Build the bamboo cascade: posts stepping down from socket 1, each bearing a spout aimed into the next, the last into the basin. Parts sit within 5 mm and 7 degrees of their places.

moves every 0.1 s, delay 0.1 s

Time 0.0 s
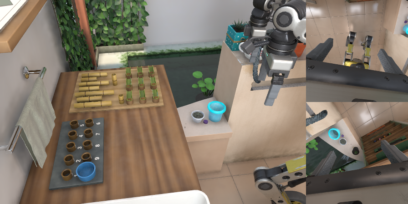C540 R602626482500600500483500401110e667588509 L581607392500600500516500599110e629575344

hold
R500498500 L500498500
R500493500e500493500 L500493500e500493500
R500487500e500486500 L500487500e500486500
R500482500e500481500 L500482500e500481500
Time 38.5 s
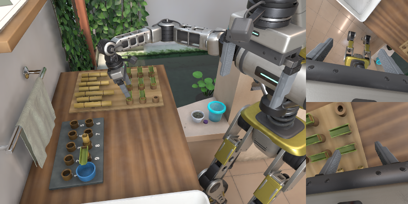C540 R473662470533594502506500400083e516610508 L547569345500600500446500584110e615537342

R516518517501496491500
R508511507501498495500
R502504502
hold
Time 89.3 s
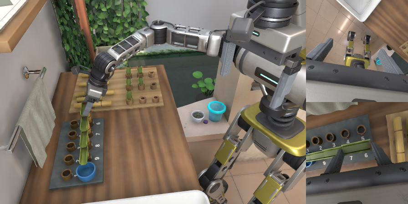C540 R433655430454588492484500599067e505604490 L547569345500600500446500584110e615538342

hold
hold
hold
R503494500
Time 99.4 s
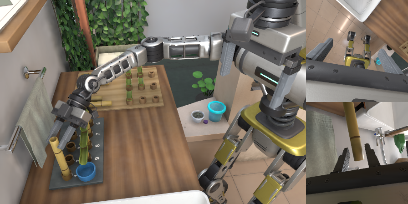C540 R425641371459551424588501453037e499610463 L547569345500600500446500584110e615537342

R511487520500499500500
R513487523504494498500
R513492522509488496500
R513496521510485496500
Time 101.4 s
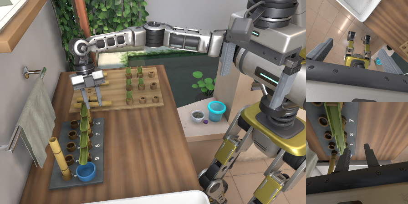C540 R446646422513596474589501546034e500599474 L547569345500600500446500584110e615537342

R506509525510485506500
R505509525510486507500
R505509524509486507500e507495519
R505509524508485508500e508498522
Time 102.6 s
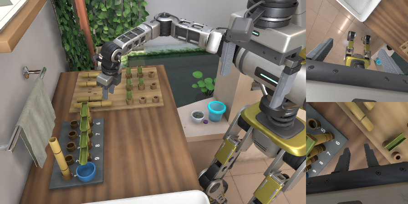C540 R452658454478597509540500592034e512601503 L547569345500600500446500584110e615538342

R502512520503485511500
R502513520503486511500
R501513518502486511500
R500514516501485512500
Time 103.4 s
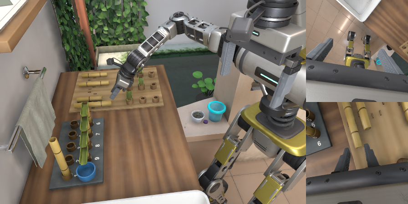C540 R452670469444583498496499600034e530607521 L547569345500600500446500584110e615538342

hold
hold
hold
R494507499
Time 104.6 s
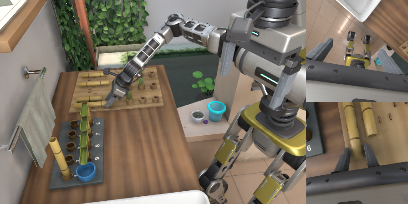C540 R444682469441580494489500599034e525608517 L547569345500600500446500584110e615538342

R500500501500500500476
hold
hold
R500500500
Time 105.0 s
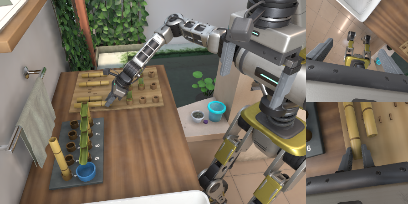C540 R444682469441580494489500599022e524608517 L547569345500600500446500584110e615538342

hold
hold
R500486500
R501471499500501500500
R507466495500506496500
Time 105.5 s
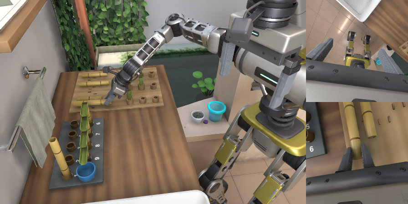C540 R444678469441580494489500599022e525607518 L547569345500600500446500584110e615538342

R513466491500512491500
R516467485500515488500
R518468481500515488500
R518469478499515488500e482489483
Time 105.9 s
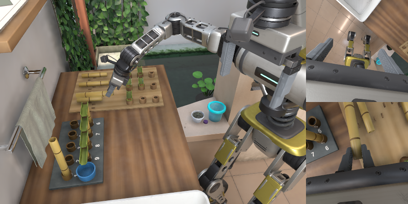C540 R450663464452588503507500600022e524606517 L547569345500600500446500584110e615538342

R517470476498515488500e481487480
R516471474497515488500e480486477
R514473474497515488500
R512474474496514489500
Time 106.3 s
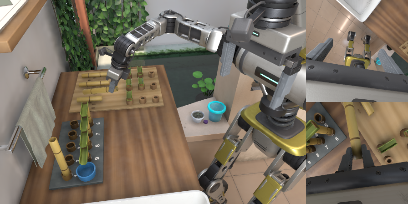C540 R457649454470595509530500595022e516600509 L547569345500600500446500584110e615537342

R510475473495514489500
R508476473494515489500
R507477473494515490500
R505478473494514490500
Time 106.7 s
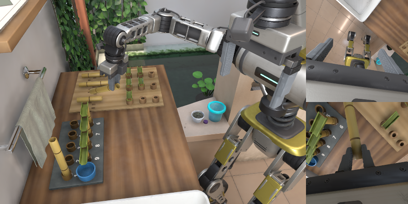C540 R462638442489599506551500586022e509595498 L547569345500600500446500584110e615538342

R503479472493514490500
R500481473492514491500
R498482473491514492500
R497483474491514492500
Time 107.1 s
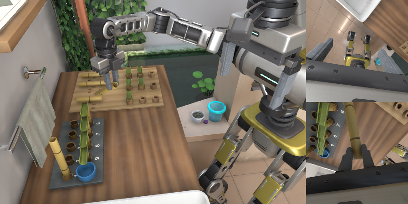C540 R463629430504600496568500573022e505591488 L547569345500600500446500584110e615538342

R495484475491514492500
R493485476490514493500
R492486476490515493500
R490487477490515494500
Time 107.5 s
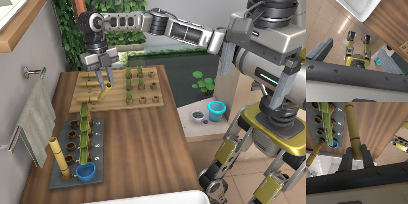C540 R461622418514597480583500556022e503589479 L547569345500600500446500584110e615538342

R488488478489514495500
R487489480488514495500
R486491482489514496500
R485492484489515497500
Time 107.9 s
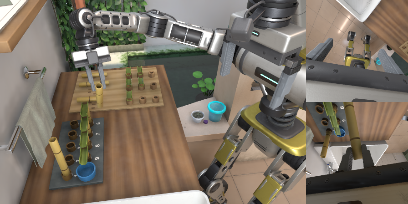C540 R455617409515591460593500536022e501589473 L547569345500600500446500584110e615538342

R484492485488515497500
R483493487488515498500
R483495487488514498500
R478496487489514499500
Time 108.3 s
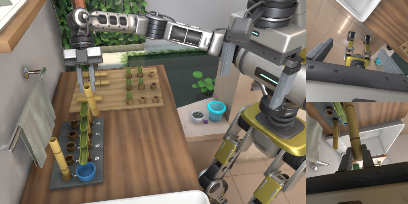C540 R448614402508581442599500514022e501591472 L547569345500600500446500584110e615538342

R472498487489514500500
R466503485489515501500
R463510485490516501500
R468517485492517501500
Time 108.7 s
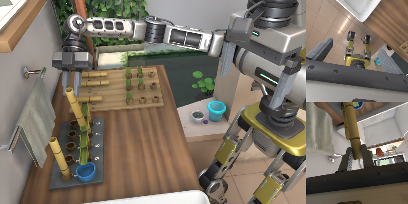C540 R435614396494570429600500492022e500594469 L547569345500600500446500584110e615538342

R475524485493517502500
R481533485494517503500e500515511
R486539486495517502500
R492538488497514501500
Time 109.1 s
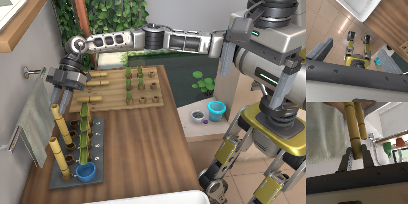C540 R425626389473562427594500466022e499600468 L547569345500600500446500584110e615538342

R496531491499510501500
R499517496500505500500
R500505499
R500500500500500500500
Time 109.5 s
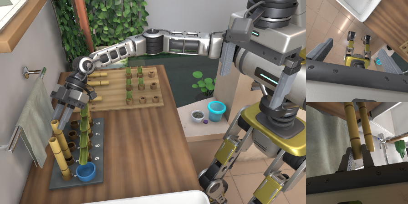C540 R423637386464561429589500454022e499604470 L547569345500600500446500584110e615538342

hold
hold
R500503501499500501500
R500506501
R500509501
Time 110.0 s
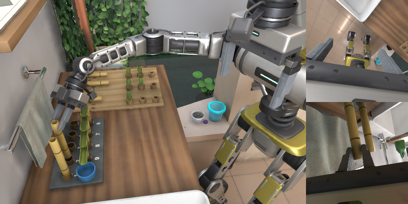C540 R423638386463560429589500454022e499605470 L547569345500600500446500584110e615538342

R501511500
R500512500
R500512501
R500510500
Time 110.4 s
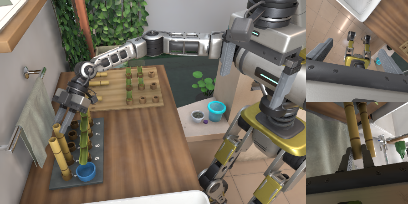C540 R423642386463560429589500454022e499607471 L547569345500600500446500584110e615538342

R500508500
hold
hold
R500501500500500500515
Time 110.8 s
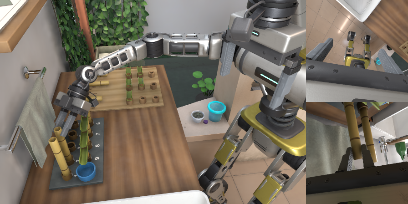C540 R423645386463560429589500454022e499608470 L547569345500600500446500584110e615538342

hold
hold
hold
R501498502
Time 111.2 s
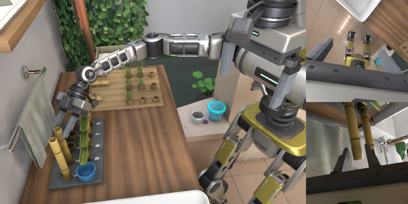C540 R423645386463560429589500454037e499609471 L547569345500600500446500584110e615538342

R505491510
R510485519
R513485525504494498500
R513489526509488496500
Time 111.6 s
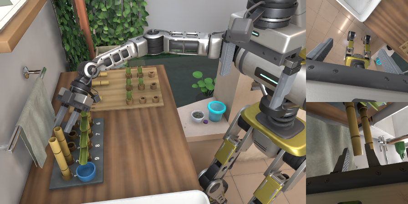C540 R425642390463560429589500454037e500606477 L547569345500600500446500584110e615538342

R511493527511485496500
R510498529511485496500
R510501531511485496500
R509503531511485497497
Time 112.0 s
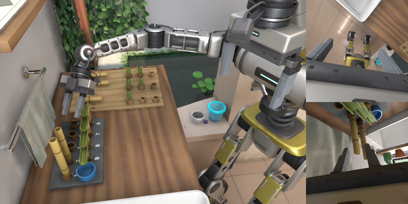C540 R430639403481572433596501473037e501603479 L547569345500600500446500584110e615538342

R508504530512485498500
R508505531512485499500
R507506531512485500500
R507507532512486500500
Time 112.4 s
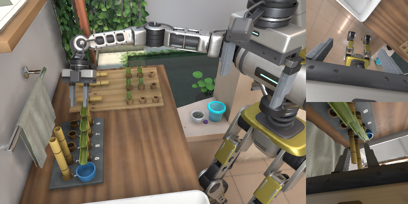C540 R434640417498583444600501497034e501601478 L547569345500600500446500584110e615538342

R507507532512486500500
R506507532512485501500
R506507531512485502500
R505507532512486503500
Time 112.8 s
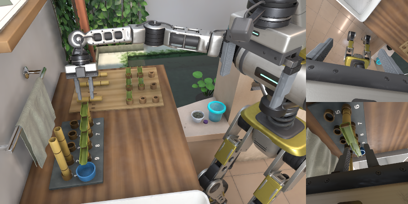C540 R437643431507592461598500519034e501599476 L547569345500600500446500584110e615538342

R505508532511486504500
R505508532511485504500
R504508532511485505500
R504508531511485505500
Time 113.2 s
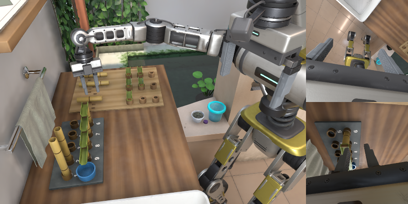C540 R439647446509597479591501541034e502599481 L547569345500600500446500584110e615538342

R504508531510486506500
R504508531509486506500
R503508531509485507500
R502508530509485508500
